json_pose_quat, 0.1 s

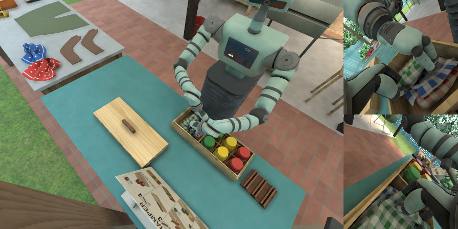R 487 70 835, 0 0 -100, 1 100 0, 0, tips 12 34 103, 17 46 104, 4 46 104. L 566 69 834, -1 0 -100, 2 100 0, 1, tips 14 -35 103, 18 -47 104, 3 -49 104. Base. Camera 1004 235 1646, -44 -33 -83, -68 73 7
{"right": {"position": [0.487, 0.070, 0.835], "rotation": [0.000, -0.007, -1.000, 0.000], "gripper": 0.000, "thumb": [0.012, 0.034, 0.103], "index": [0.017, 0.046, 0.104], "middle": [0.004, 0.046, 0.104]}, "left": {"position": [0.566, 0.069, 0.834], "rotation": [0.003, -0.009, -1.000, -0.001], "gripper": 0.001, "thumb": [0.014, -0.035, 0.103], "index": [0.018, -0.047, 0.104], "middle": [0.003, -0.049, 0.104]}, "base": [0.000, 0.000, 0.000]}

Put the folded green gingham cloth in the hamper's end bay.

{"right": {"position": [0.487, 0.073, 0.833], "rotation": [-0.001, -0.007, -1.000, -0.001], "thumb": [0.013, 0.041, 0.100], "index": [0.017, 0.042, 0.103], "middle": [0.004, 0.045, 0.104]}, "left": {"position": [0.566, 0.071, 0.832], "gripper": 0.000, "thumb": [0.013, -0.041, 0.101], "index": [0.017, -0.042, 0.102], "middle": [0.003, -0.047, 0.103]}}
